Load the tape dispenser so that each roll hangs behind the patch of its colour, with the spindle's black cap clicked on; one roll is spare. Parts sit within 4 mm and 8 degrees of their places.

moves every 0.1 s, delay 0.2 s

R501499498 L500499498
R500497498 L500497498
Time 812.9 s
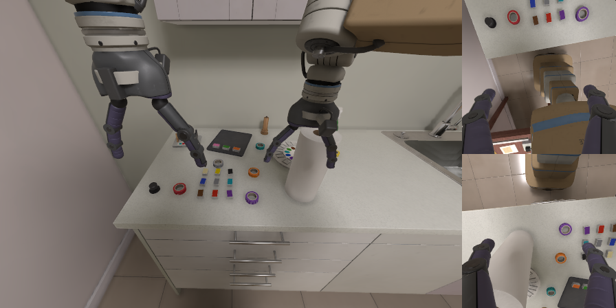C536 R543561330500600500401500516126t500426646i500574647e561495275 L472540307500600500599500484126t500575646i500426647e427476271 E509536

R500493498e498496502 L501492498e502494502
R500486498e498490502 L501486498e502488503
R501479498e498484502 L501480499e502482503
R501475498e494482501 L500475499e504479501
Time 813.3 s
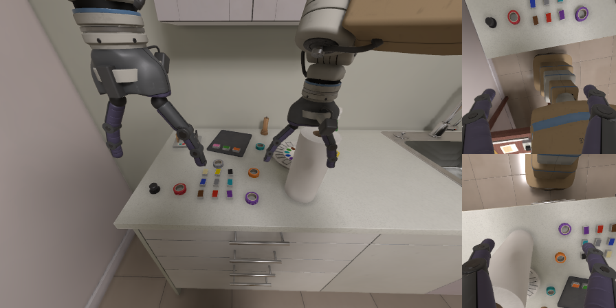C536 R543561330500600500401500515126t500426646i500574647e561496275 L472540307500600500599500484126t500575646i500426647e428477271 E509536

R501472498e493481500 L500471498e506477499
R501473498e493481500 L500472498e506477499
R501476498e496481501 L501476499e504478500
R500477498e497481501 L501477499e502478502
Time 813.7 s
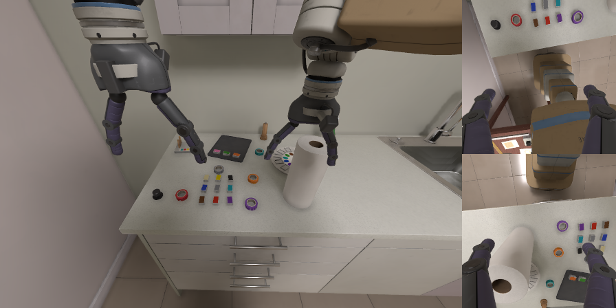C536 R543559331500600500401500515126t500426646i500574647e560496275 L472538308500600500599500484126t500575646i500426647e429477271 E509536

R500477498e498480501 L501477499e502478503
R501478498e498480501 L500477499e501479503
R501478498e498481501 L500477498e501479502
R501478498e498481501 L501478498e501479502
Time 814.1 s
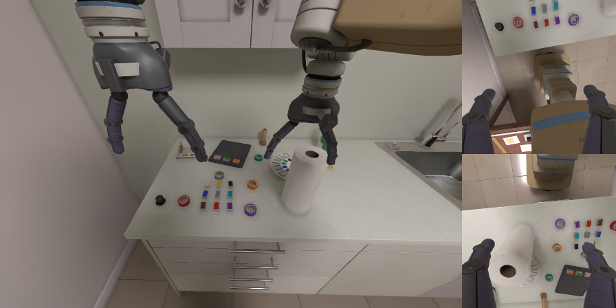C536 R543559331500600500401500515126t500426646i500574647e559497276 L472538309500600500599500484126t500575646i500426647e429477272 E509536

R501477498e498480501 L501477498e502479502
R501477498e498481501 L501477499e503479502
R500477498e498481502 L501477499e502479503
R500478498e499481502 L500478498e501479504
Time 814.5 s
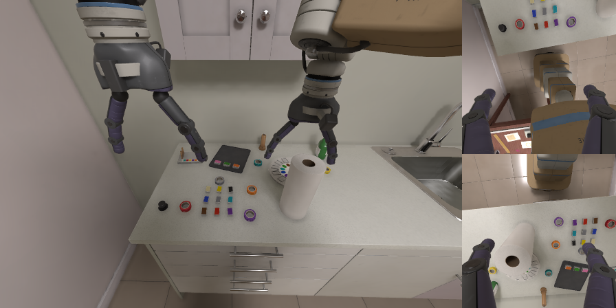C536 R544559332500600500401500516126t500426646i500574647e558496276 L472539309500600500599500484126t500575646i500426647e429476272 E509536

R500479498e500480502 L500478498e500479505
R501483498e503481503 L500482498e498481507
R501488498e503487503 L501488498e498487507
Re501495502 Le500495505
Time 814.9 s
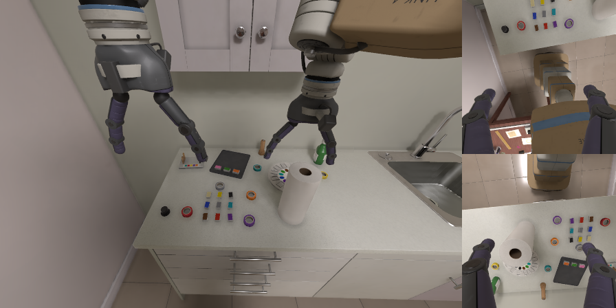C536 R543560332500600500401500515126t500426646i500574647e558498276 L472539309500600500599500484126t500575646i500426647e429478273 E509536

hold
hold
hold
hold
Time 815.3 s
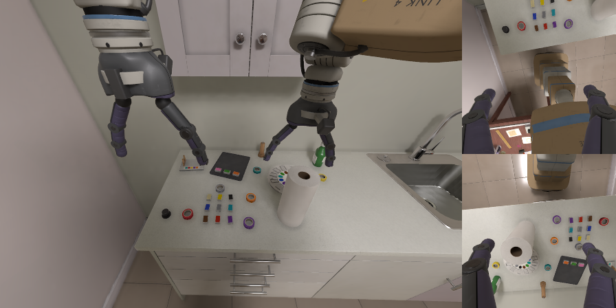C536 R543561332500600500401500516126t500426646i500574647e559497277 L472541309500600500599500484126t500575646i500426647e428477275 E509536

hold
Re502498498
Re504494495 L500499499
Re505492494
Re504493494
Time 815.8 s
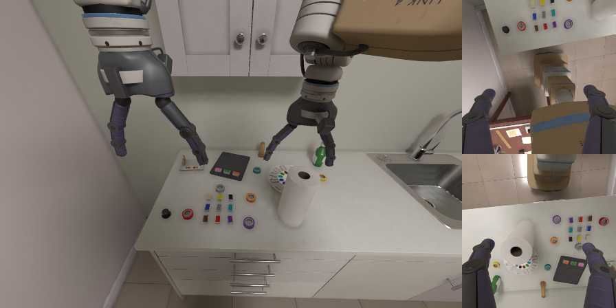C536 R543561332500600500401500515126t500426646i500574647e560496277 L472540309500600500599500484126t500575646i500426647e428477275 E509536

hold
hold
hold
B500499501
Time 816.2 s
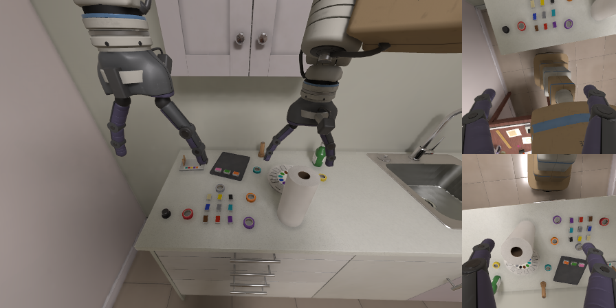C536 R543561332500600500401500516126t500426646i500574647e561493274 L472540309500600500599500484126t500575646i500426647e428477275 E509536

B501491506
B502476516
B504461526
B505450534
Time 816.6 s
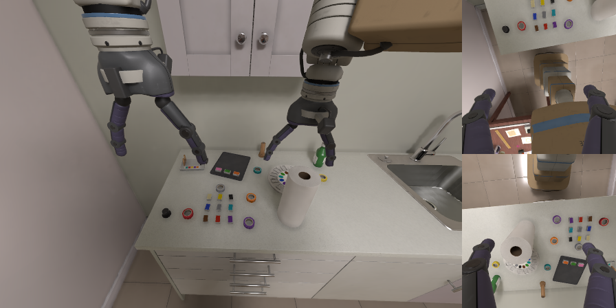C536 R544561332500600500401500515126t500426646i500574647e562493273 L472540309501600500599499484126t500575646i500426647e429477275 E509536

B506446536
B505450534
B504459528
B502475517
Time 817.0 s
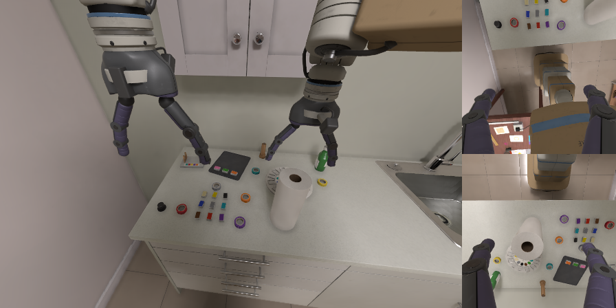C536 R544561332500600500401500516126t500426646i500574647e559493274 L473540309500600500599500484126t500575646i500426647e426477276 E509536

B501491507
B500498507
B499499513
B497497522
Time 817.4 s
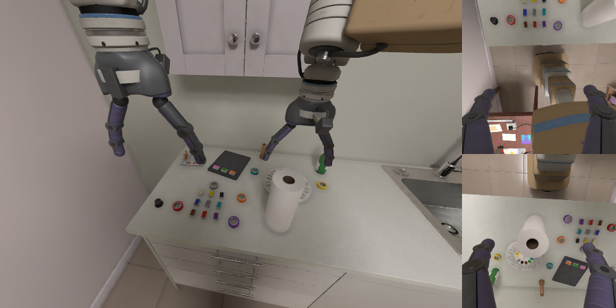C536 R542561332500600500401500515126t500426646i500574647e559493274 L471540309500600500599500484126t500575646i500426647e426477275 E509536

B496496531
B496495539
B496493546
B495492554
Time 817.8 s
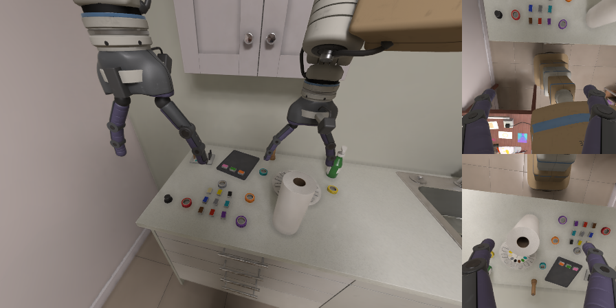C536 R543561332500600500401500515126t500426646i500574647e562493273 L472540309500600500599500484126t500575646i500426647e428477276 E509536

B494491560
B493490566
B493489572
B492489576
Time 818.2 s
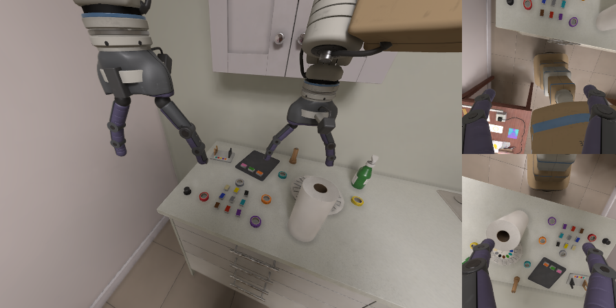C536 R543561332500600500401500515126t500426646i500574647e562493273 L472540309500600500599500484126t500575646i500426647e429477277 E509536

B492488580
B492487584
B492487585
B492487587
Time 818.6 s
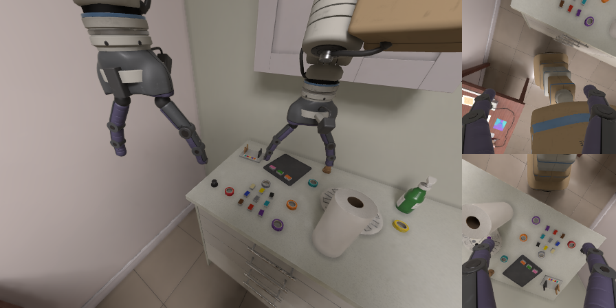C536 R543561332500600500401500515126t500426646i500574647e562493273 L472540309500600500599500484126t500575646i500426647e429477278 E509536

B491487588
B491487589
B492487585
B492486586
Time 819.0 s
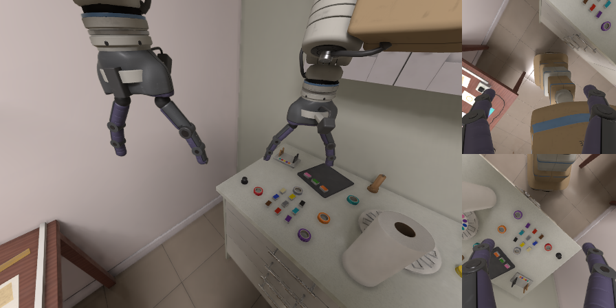C536 R543561332500600500401500515126t500426646i500574647e562493273 L472540309500600500599500484126t500575646i500426647e429477277 E509536

B492487584
B492488579
B492489577
B493489571
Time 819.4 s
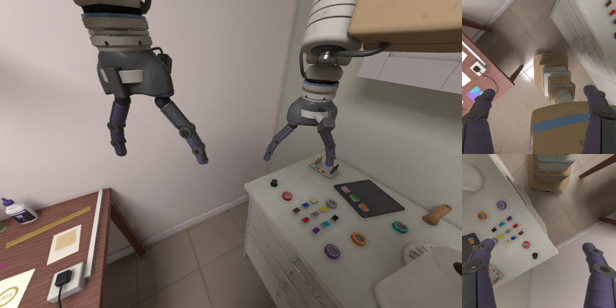C536 R543561332500600500401500516126t500426646i500574647e562493273 L472540309500600500599500484126t500575646i500426647e429477278 E509536

B494490565
B494491560
B494492554
B495493545
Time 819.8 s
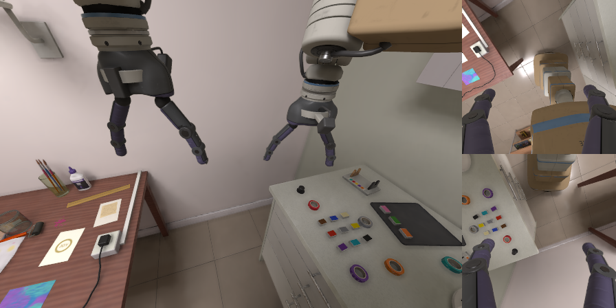C536 R544561332500600500401500516126t500426646i500574647e562493274 L472540309500600500599500484126t500575646i500426647e428477275 E509536

B496495537
B497496530
B498497522
B499498514
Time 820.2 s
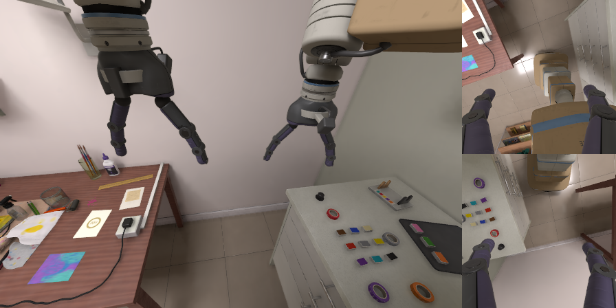C536 R543561332500600500401500515126t500426646i500574647e562493274 L472540309500600500599500484126t500575646i500426647e428477276 E509536

hold
hold
hold
E492500
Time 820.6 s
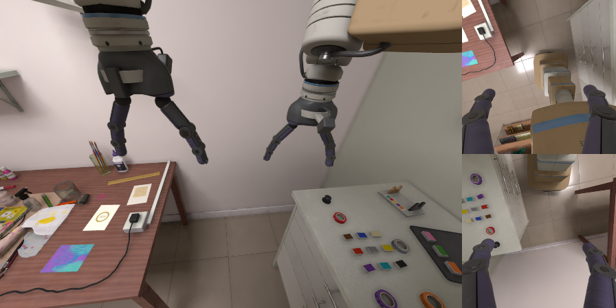C536 R543561332500600500401500515126t500426646i500574647e561493274 L472540309500600500599500484126t500575646i500426647e428477275 E509536

E470501
E439502
E404503
E375504
E355505
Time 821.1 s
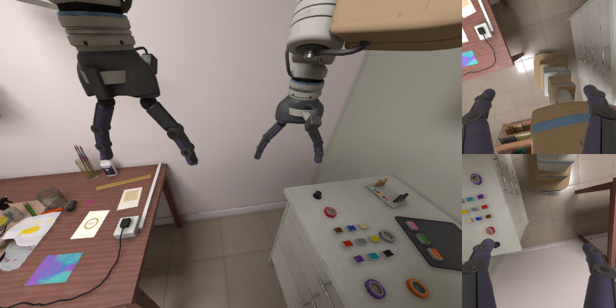C536 R534561335500600500400500506126t500426646i500574647e557493279 L465540306500600500600500493126t500575646i500426647e425477268 E504536

E346505
E349505
E364505
E391504
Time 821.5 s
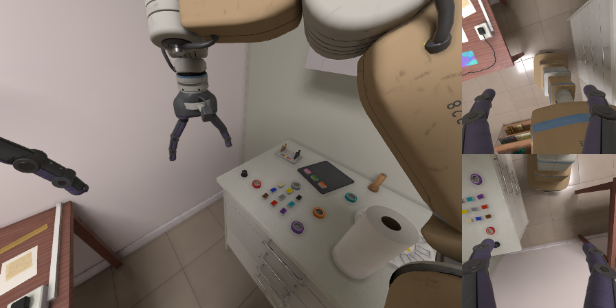C537 R475561337500600500412500453126t500426646i500574647e524492301 L432540276500600500588500547126t500575646i500426647e417477222 E472537

E425503
hold
hold
hold
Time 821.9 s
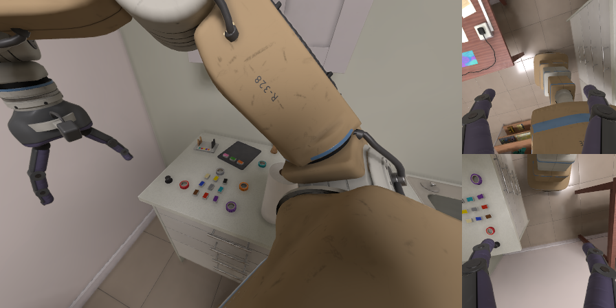C538 R428560311500600500445500416126t500426646i500574647e488492303 L419540236500600500555500584126t500575646i500426647e432477182 E443538

hold
hold
hold
hold
R507501505500498500500t500512500i500488500
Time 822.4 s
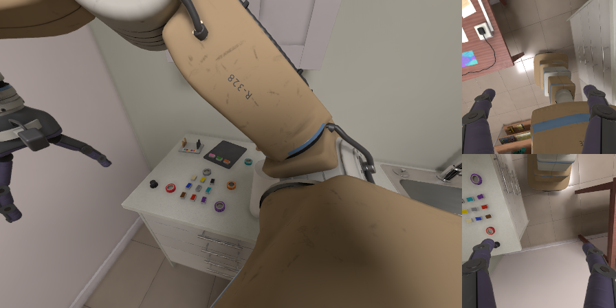C538 R423560306500600500451500413126t500426646i500574647e483492302 L419540231500600500549500587126t500575646i500426647e436477178 E439538

R512503512500496500500
R519506522500492500500t500511500i500489500
R526510530500489500500t500507499i500490499
R532513538500486499500t500506500i500489500e518499541
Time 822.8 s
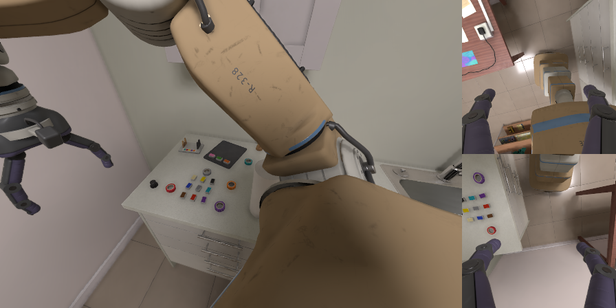C538 R425561308500600500453500412113t500435647i500565647e485491305 L419540231500600500549500587126t500575646i500426647e436477178 E439538

R536513543501484499500t500506500i500489500e520502542
R536514545501483499500t500506500i500488500e523505542
R536515545501483500500t500507500i500489500e526506541
R535517545500483501500t500507500i500489500e529508540
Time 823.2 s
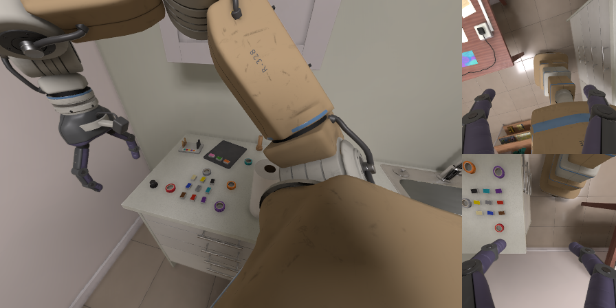C538 R436566322501600500470501404093t500443646i500553647e494490321 L419539231500600500549500587126t500575646i500426647e436477178 E439538

R534518545501482502500t500508500i500488500e531513539
R532521546501482504500t500508500i500495500e533519540
R530522545502482505500t500508500i500495500e534523538
R528523545504482506500t500508500i500497500e535525534
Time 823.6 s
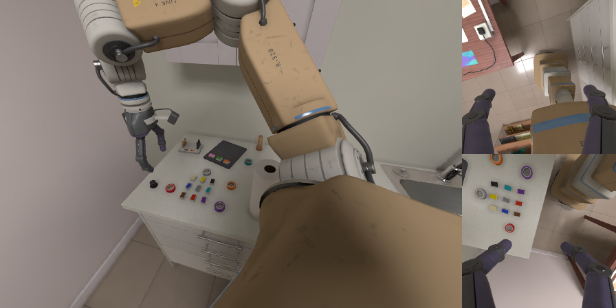C538 R450573341498600501495501400072t500451646i500540647e507493339 L419540231500600500549500587126t500575646i500426647e435477177 E439538

R527525546506482507500t500509500e537528532
R524524545508484507500t500505499i500489498e535531527
R523523546509485506500t500504500i500499500e533530522
R524523547511486505500t500507499i500490498e531531518
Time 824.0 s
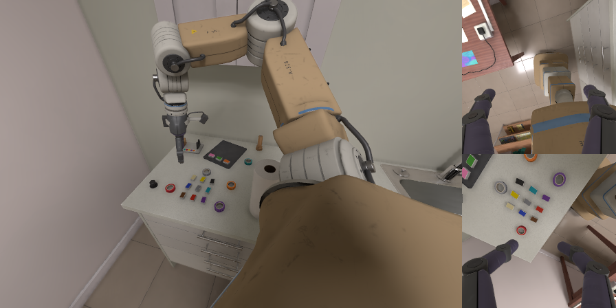C538 R462585363488599504523507403055t500463646i500535647e522504353 L419540231500600500549500587126t500575646i500426647e435477177 E439538

R526521547513488503500t500501500i500504500e529529514
R528520545514490501500i500503500e526528510
R529518544515490498500e522528508
R531517543515490496500e519527506
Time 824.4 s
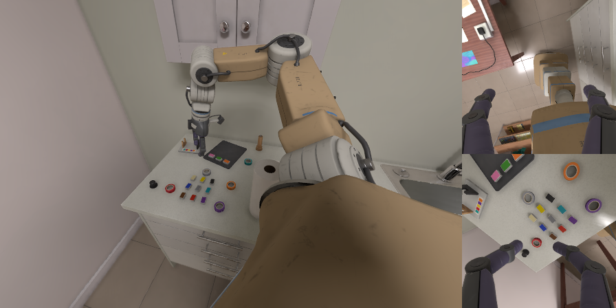C538 R472595383480597516540523411045t500467646i500529646e536516361 L419540231500600500549500587126t500575646i500426647e435477177 E439538

R533514542515491494500e518525504
R536514542516492491500e515519502
R538512540515492489500e513517501
R539510537514491487500
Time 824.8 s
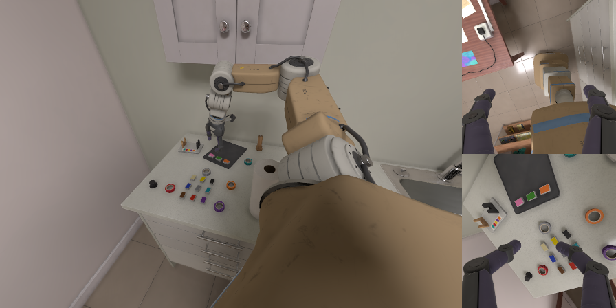C538 R485603402483593532554536424051t500465646i500533646e546527364 L419539231500600500549500587126t500575646i500426647e435477177 E439538

R539508534513491486500
R539507532512492485500
R539506529511492484500e506512501
R538505528509492483500e505512500
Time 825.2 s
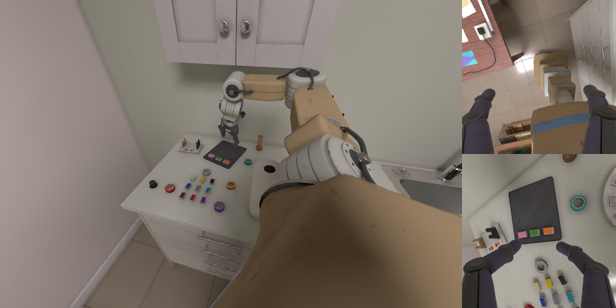C538 R502608418495588547569537438051t500465646i500533646e552534364 L419539231500600500549500587126t500575646i500426647e435477177 E439538

R537505526508492482500
R537505526507491482500
R537504525506491482500
R539503529505492483500
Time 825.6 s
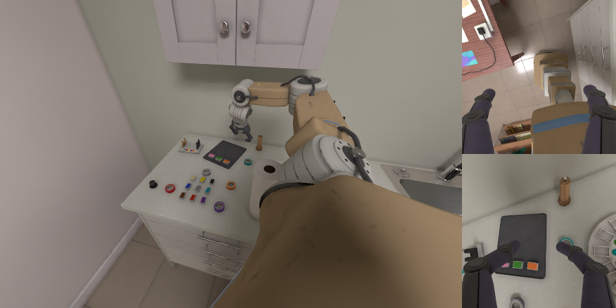C538 R516611428508583556582527449051t500465646i500533646e555538363 L418540231500600500549500587126t500575646i500426647e435477177 E439538

R541502534504492484500
R540502537504492488500
R539503537504492491500e502509500
R534507533503491495500e501511500 Le504501505
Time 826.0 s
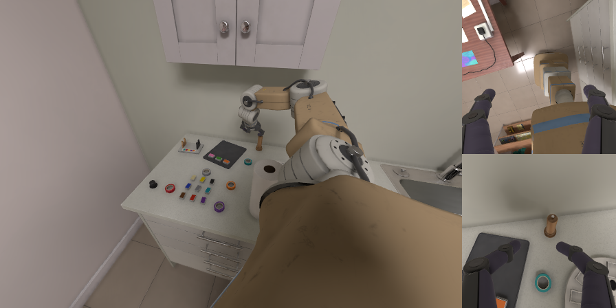C538 R534613443521575563592506462051t500465646i500533646e556540363 L418540231500600500549500587126t500575646i500426647e435477177 E439538

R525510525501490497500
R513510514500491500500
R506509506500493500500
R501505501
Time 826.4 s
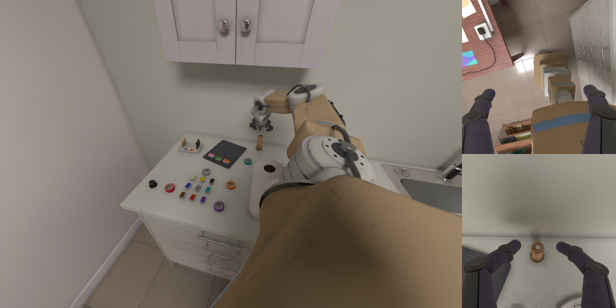C538 R547616456519572567596499474051t500465646i500533646e556543363 L418539231500600500549500587126t500575646i500426647e435476177 E439538

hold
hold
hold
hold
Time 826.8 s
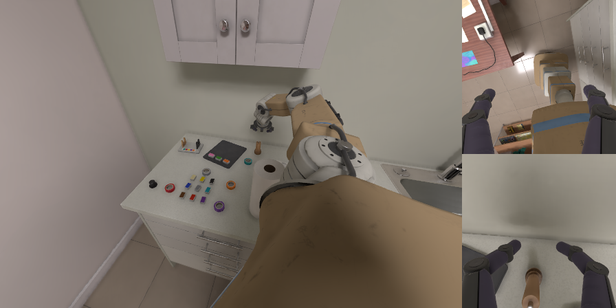C538 R548619457516572568598500478051t500465646i500533646e556544363 L418539231500600500549500587126t500575646i500426647e435476177 E439538

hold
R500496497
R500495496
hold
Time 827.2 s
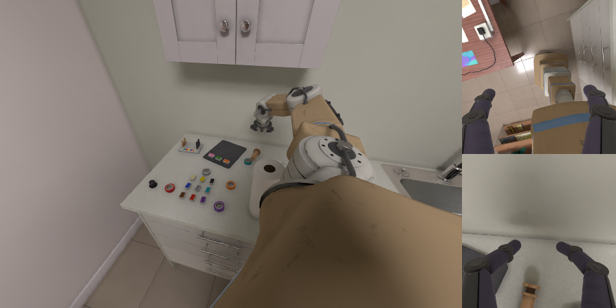C538 R548619457516572568598500478051t500465646i500533646e556544363 L418539231500600500549500587126t500575646i500426647e435476177 E439538

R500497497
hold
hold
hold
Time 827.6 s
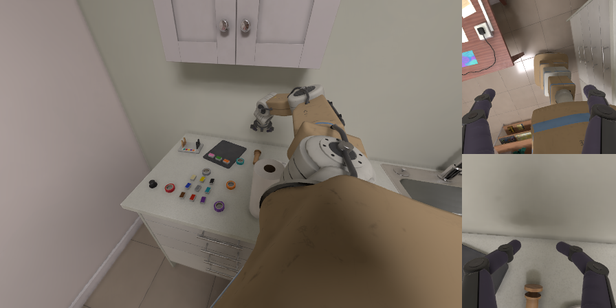C538 R547618457515572568598500478051t500465646i500533646e557544363 L418539231500600500549500587126t500575646i500426647e435476177 E439538

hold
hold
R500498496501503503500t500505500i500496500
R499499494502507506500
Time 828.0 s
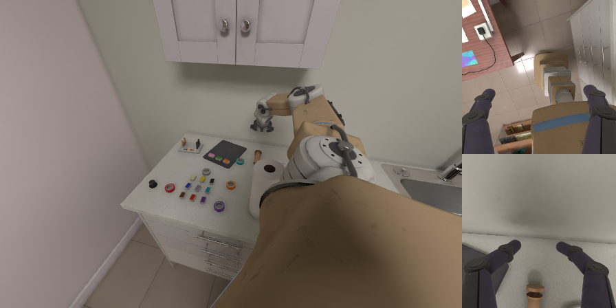C538 R547618457515572568598500478051t500465646i500533646e557544363 L418539231500600500549500587126t500575646i500426647e435476177 E439538

R499500492503512510500i500496500
R498501490503516513500i500496500
R498502489504520516500t500510498i500486497
R498502489505523518500t500503499i500495499
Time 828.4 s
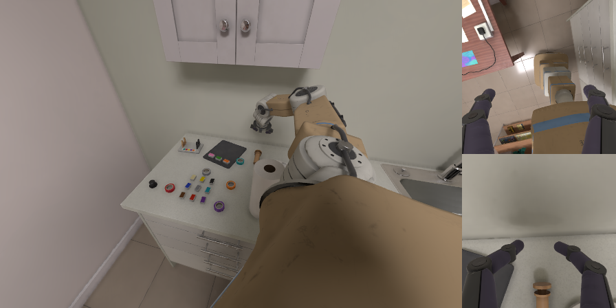C538 R547619455516572568594511466043t500470646i500530646e558544362 L418539231500600500549500587126t500575646i500426647e435476177 E439538

R498503489505525520500t500510498i500487497
R497502489505525520500t500496501i500506502
R498502489505525520500
R497502489505524520500
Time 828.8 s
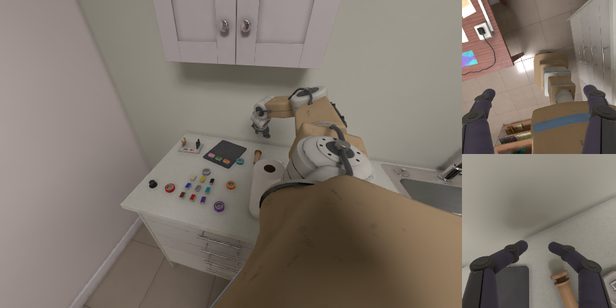C538 R546621452519572567576532443029t500476645i500521645e559545362 L418539231500600500549500587126t500575646i500426647e435476177 E439538

R498502489505524519500
R498502489505525520500
R498502489504525520500
R498502489505525520500
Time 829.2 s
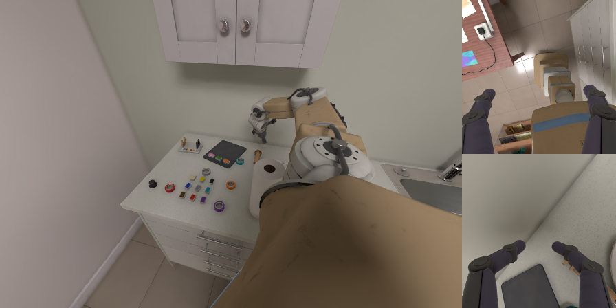C538 R545622448522573565540554426038t500472646i500527647e559545362 L418539231500600500549500587126t500575646i500426647e435476177 E439538

R497503489505525520500
R498503490505525520500
R498503490504525520500
R498502490505524520500
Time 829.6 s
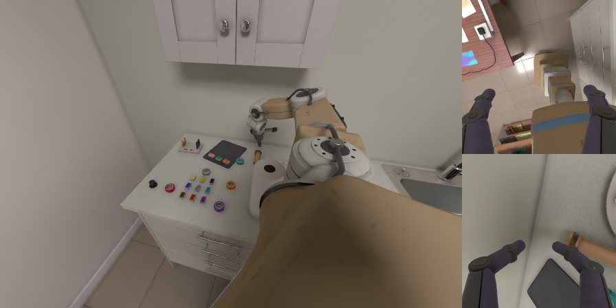C538 R544624444523575562496565424039t500472646i500527647e558545362 L418539231500600500549500587126t500575646i500426647e435476177 E439538

R498502489505525520500
R499503489505525519500
R498503489505525520500
R498503489505525520500
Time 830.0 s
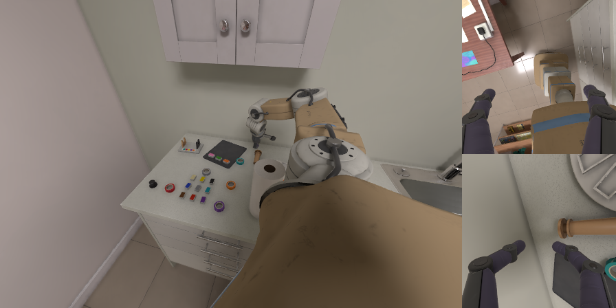C538 R543626441523577559453562437039t500472646i500527647e559546362 L418539231500600500549500587126t500575646i500426647e435476177 E439538

R498503490505525520500
R499503490505524520500
R499503490505525520500
R499504490505525520500
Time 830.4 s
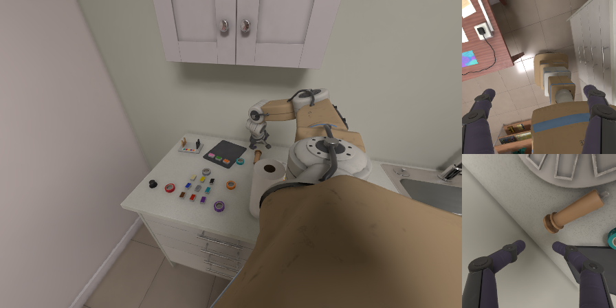C538 R542629436522580557417545468039t500472646i500527647e560546362 L418539231500600500549500587126t500575646i500426647e435476177 E439538

R498504490505525520500
R498504490505524519500
R499505490504521517500
R499506490503518515500
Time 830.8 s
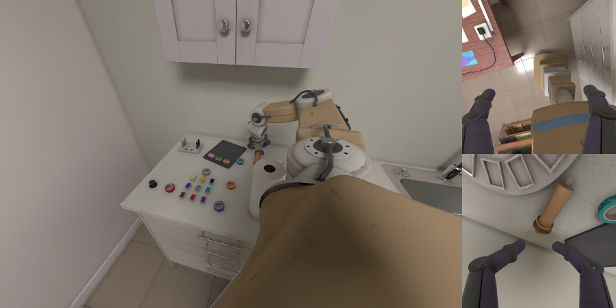C538 R541631433519581555403523499039t500472646i500527647e562546361 L418539231500600500549500587126t500575646i500426647e435476177 E439538

R500507492502512510500
R500508494502507506500
R499505497501503503500
hold
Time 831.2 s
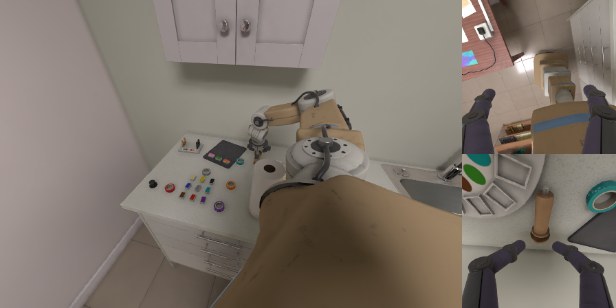C538 R540635430516582555403502526039t500472646i500527647e564546360 L418539231500600500549500587126t500575646i500426647e435476177 E439538

R500498498
hold
R501499498i500499500
R500504499t500504499i500492498
R500511499t500502500i500498500
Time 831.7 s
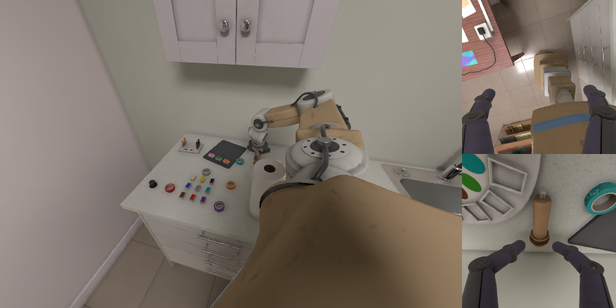C538 R540636430516582555404500527039t500472646i500527647e563546360 L418539231500600500549500587126t500575646i500426647e435476177 E439538

R499517499500501500500t500506499i500491498
R500520498t500499501i500501501e484505506
R499518498t500499501i500502501
R500512498t500498501
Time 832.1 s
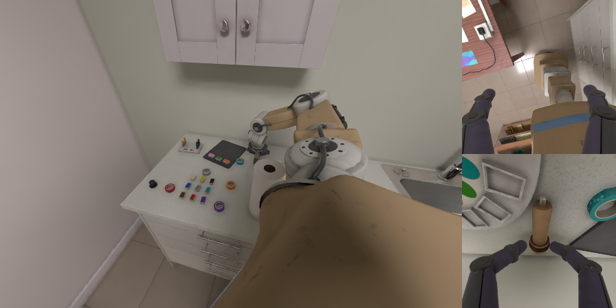C538 R540639430516582555404500528032t500474645i500523646e561548361 L418539231500600500549500587126t500575646i500426647e435476177 E439538

R501506497
hold
R500498499
Rt500505500i500494500
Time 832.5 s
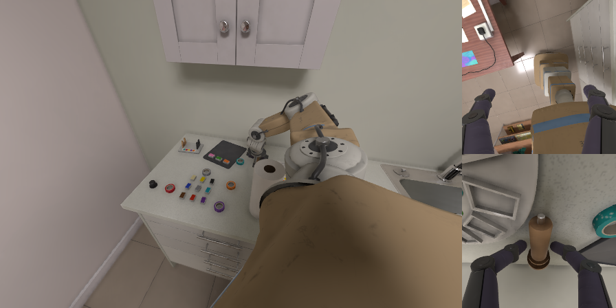C538 R540647430516582555404500528034t500474646i500525647e557550362 L418539231500600500549500587126t500575646i500426647e435477177 E439538

hold
Rt500505500
Rt500505500i500494500
Rt500501500i500498500
